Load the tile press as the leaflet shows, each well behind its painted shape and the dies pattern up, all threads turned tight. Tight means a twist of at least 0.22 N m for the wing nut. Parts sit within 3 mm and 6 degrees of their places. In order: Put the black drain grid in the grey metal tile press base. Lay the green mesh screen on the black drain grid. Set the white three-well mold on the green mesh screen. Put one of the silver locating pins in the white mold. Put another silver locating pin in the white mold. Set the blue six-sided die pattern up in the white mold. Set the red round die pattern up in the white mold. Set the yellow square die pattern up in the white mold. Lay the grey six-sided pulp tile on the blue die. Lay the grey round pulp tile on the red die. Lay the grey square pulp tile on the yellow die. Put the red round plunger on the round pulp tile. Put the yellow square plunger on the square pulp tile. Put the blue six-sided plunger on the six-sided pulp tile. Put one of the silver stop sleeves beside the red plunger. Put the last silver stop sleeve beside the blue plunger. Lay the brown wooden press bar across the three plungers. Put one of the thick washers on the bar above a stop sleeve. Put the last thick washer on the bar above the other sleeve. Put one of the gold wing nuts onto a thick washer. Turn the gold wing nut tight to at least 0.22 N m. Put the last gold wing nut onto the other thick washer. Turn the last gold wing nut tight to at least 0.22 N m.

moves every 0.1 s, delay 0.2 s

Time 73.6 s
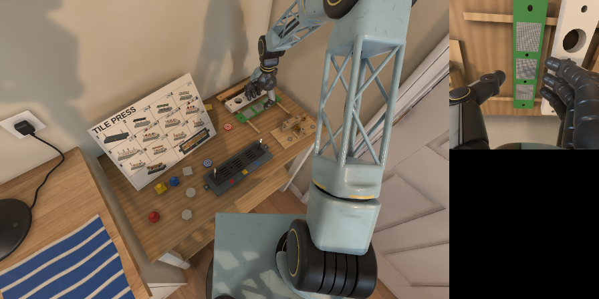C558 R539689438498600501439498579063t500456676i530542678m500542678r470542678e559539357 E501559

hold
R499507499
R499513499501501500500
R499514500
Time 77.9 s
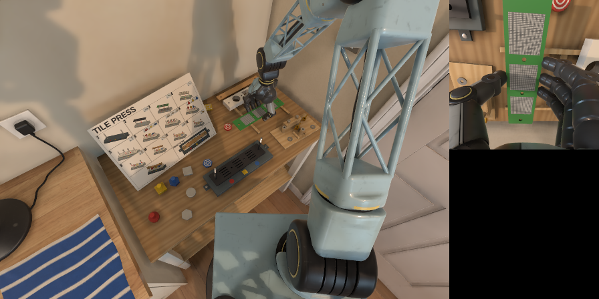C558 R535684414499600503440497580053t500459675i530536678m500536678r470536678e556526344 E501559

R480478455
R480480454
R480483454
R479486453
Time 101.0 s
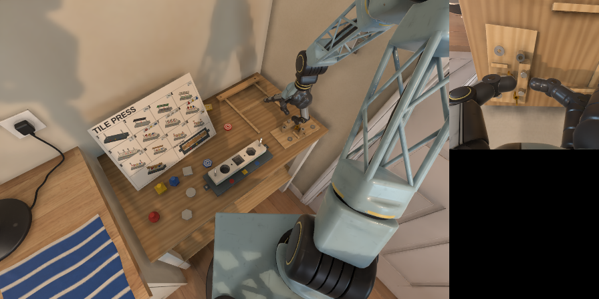C558 R569684410499600501439498580019t500476658i530625657m500519660r470619662e578524338 E501559

R501504501t500502500i500499501m500498500r500504496
R500502500t500501501i500502498m500503502r500504497
hold
hold
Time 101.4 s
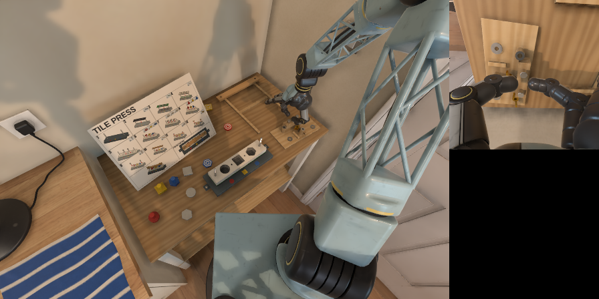C558 R570688411499600502440498580014t500479657i530623658m500516660r470622659e579526340 E501559

hold
R500501500
R500503501
R500505501
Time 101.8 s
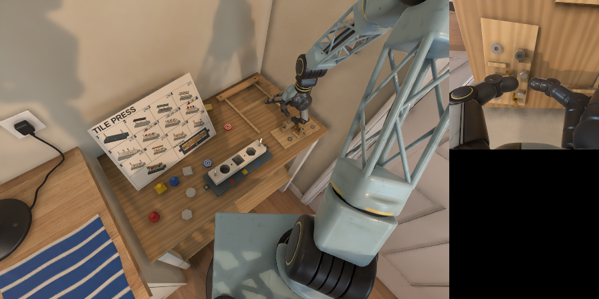C558 R570688411499600502440498580016t500479658i530624657m500518660r470625657e578526340 E501559

R500506501
R500506500
R500506500
R500506500
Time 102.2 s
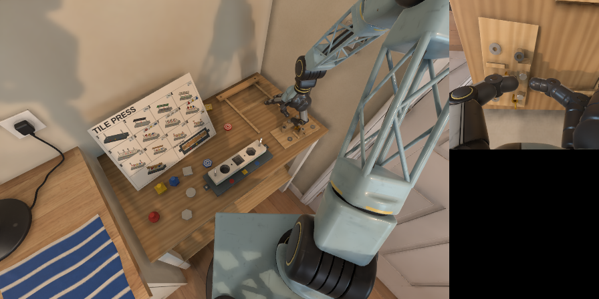C558 R570690411499600502440498580016t500479658i530624657m500518660r470625657e578528342 E501559

R500506500
R500506500
R500504500
hold
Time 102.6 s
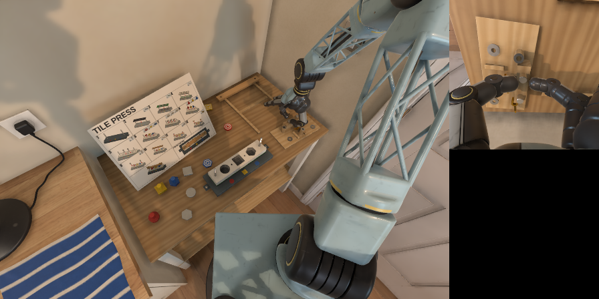C558 R570692411499600502440498580016t500479658i530624657m500518660r470625657e579529343 E501559

hold
Rt500501500m500499500
Rt500504500m500496500
Rt500505500m500495500
Rt500505500m500495500
Rt500504500m500495500
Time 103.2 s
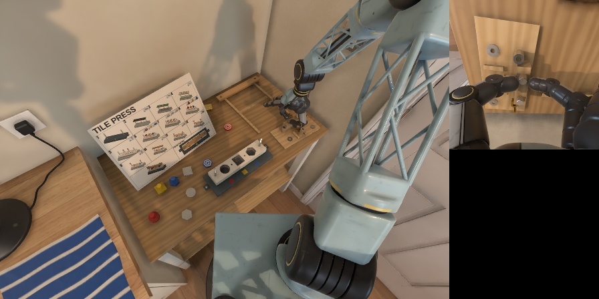C558 R570693411499600502440498580012t500481658i530624657m500516660r470625657e579529344 E501559

Rt500499500m500498500
R500501500t500500499i500499501m500497498r500499501
Rt500502498i500494505m500495497r500494505
Ri500493506r500493506
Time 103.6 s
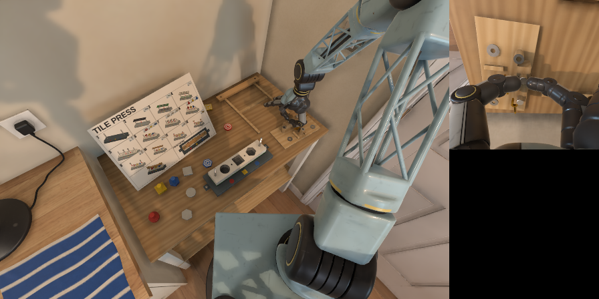C558 R570693411499600502440498580007t500483658i530624657m500513661r470625657e579529344 E501559

R501493500t500503499i500492506m500495498r500492506
R500481500i500492506r500492506
R498464498t500504498i500492506r500492506
R495449496t500505498i500492505m500494497r500492505
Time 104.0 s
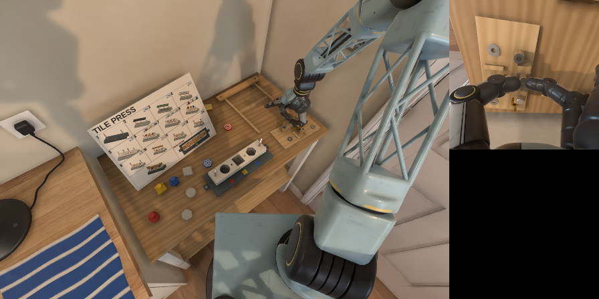C558 R570690411499600502440498580006t500483658i530616664m500512660r470616664e578527341 E501559

R485446488t500505497i500492505m500493496r500492505
R472451476t500506497i500492505m500492496r500492505
R459465465i500492505r500492505
R452478460i500492505r500492505
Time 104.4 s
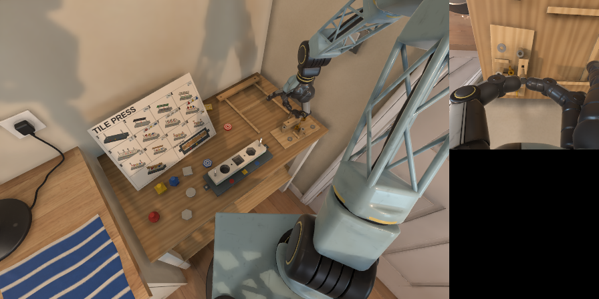C558 R565670406499600503439497580006t500483658i530606670m500512660r470606670e573515327 E501559

R449489457i500493503r500493504
R447494456
R447496455
R448498455i500498501r500498500
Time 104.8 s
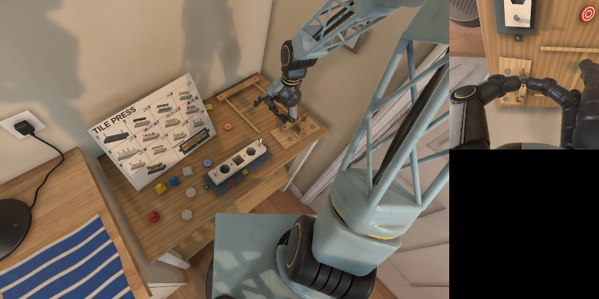C558 R548664391499600503439498580006t500483658i530598675m500512660r470599675e565508316 E501559

R448499456
R448500456i500498501r500498500
R448505457499501501500
R449511457
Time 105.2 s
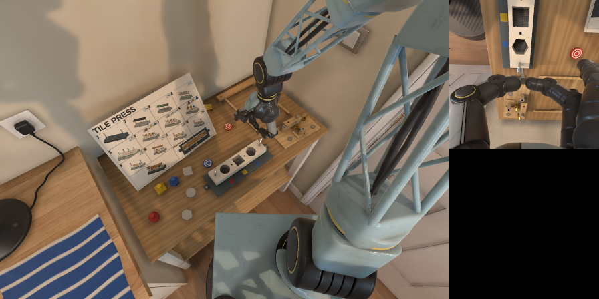C558 R527663373500600503440498580006t500483658i530595676m500512660r470596676e555503306 E501559

R456520463
R466528471
R479531482
R490527491
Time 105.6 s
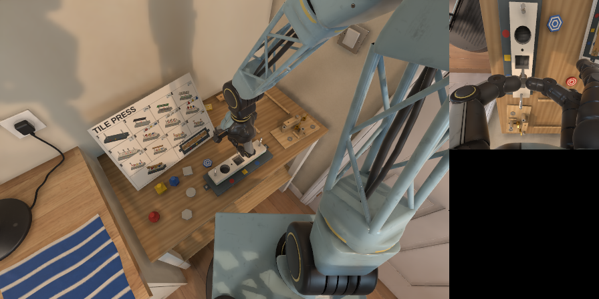C558 R508669357499600502440498580006t500483658i530595676m500512660r470595676e546502303 E501559

R497517497e495508519
R500508499e500504510
Re501501503
hold
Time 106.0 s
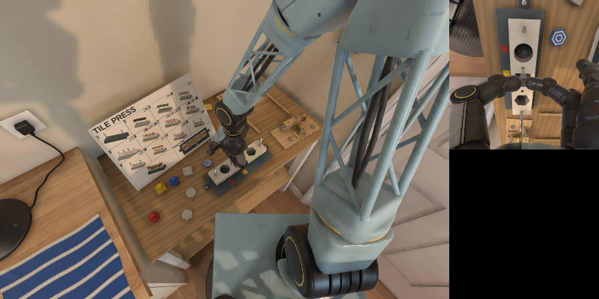C558 R504679353499600501440498580006t500483658i530595676m500512660r470595676e540507313 E501559

hold
hold
R501502501
R502504502
R502505502
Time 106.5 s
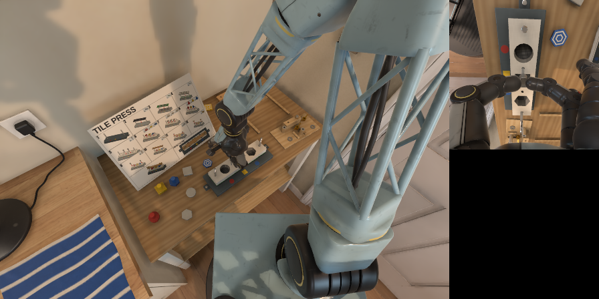C558 R504679353499600502440498580006t500483658i530595676m500512660r470595676e540506313 E501559

R501504501
R500504500
R500504500
R500505500
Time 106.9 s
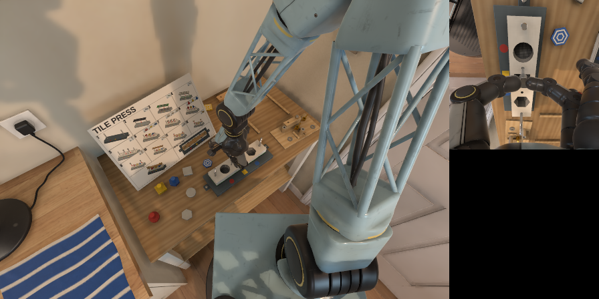C558 R504681353498600502440498580006t500483658i530595676m500512660r470595676e540507315 E501559

R500505499
R500506499
R500506500
R501506500
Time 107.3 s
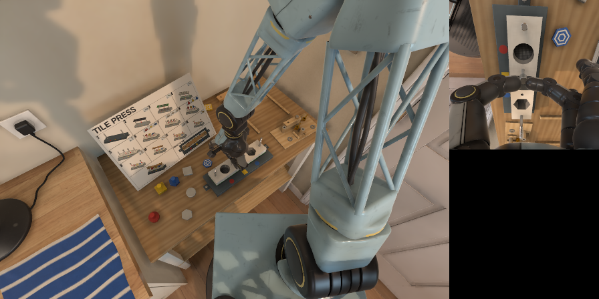C558 R504683353499600501440498580006t500483658i530595676m500512660r470595676e539508317 E501559

R501505500
R500505500
R500506500
R500506500
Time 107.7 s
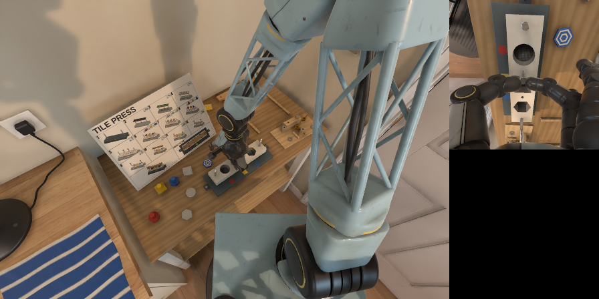C558 R504686353499600501440498580006t500483658i530595676m500512660r470595676e537510320 E501559

R500506500
R500506500
R500506500
R500506500
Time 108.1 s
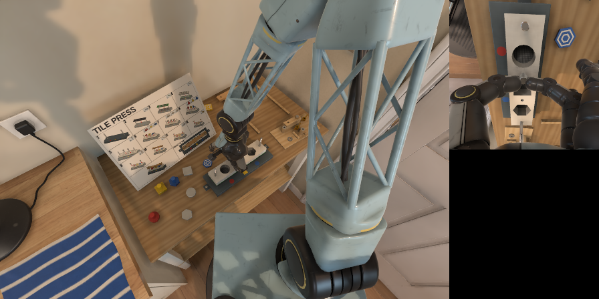C558 R504688353498600501440498580006t500483658i530595676m500512660r470595676e536511321 E501559

R500505500
R500504500
hold
R500500500
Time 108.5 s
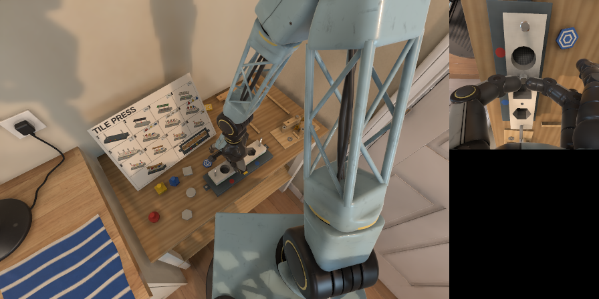C558 R504690353499600501440498580006t500483658i530595676m500512660r470595676e534512323 E501559

hold
hold
hold
hold
hold
